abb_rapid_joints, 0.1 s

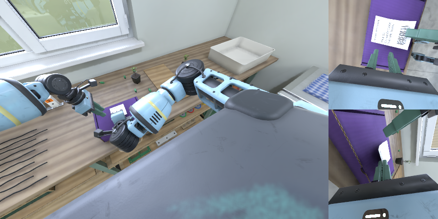R joints 100 12 -111 109 15 -94 23, 514 -13 108, 86 -5 -51, 51 -3 86, 0. L joints 111 20 -104 71 109 -64 -47, 579 56 119, -3 -32 -95, -100 5 1, 28. Torso joints 453. Base. Head -32 53. Camera 149 -39 559, 51 -32 -80, -53 -85 0
T_ROB_R: MoveAbsJ [99.7,11.8,-110.7,109.5,15.0,-94.1,23.3], vmax, fine, tool0;
T_ROB_R: g_MoveTo 0.1;
T_ROB_L: MoveAbsJ [111.0,19.6,-103.8,70.8,109.3,-63.9,-47.0], vmax, fine, tool0;
T_ROB_L: g_MoveTo 28.0;
Set_torso [452.7];
Set_base [0.0,0.0,0.0];
Set_head [-31.8,53.2];

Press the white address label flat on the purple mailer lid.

T_ROB_R: MoveAbsJ [98.5,10.8,-113.1,108.6,11.4,-95.1,25.4], vmax, fine, tool0;
T_ROB_R: g_MoveTo 0.0;
T_ROB_L: MoveAbsJ [110.1,13.0,-104.7,66.1,110.2,-62.9,-45.3], vmax, fine, tool0;
Set_base [0.2,-0.2,0.0];
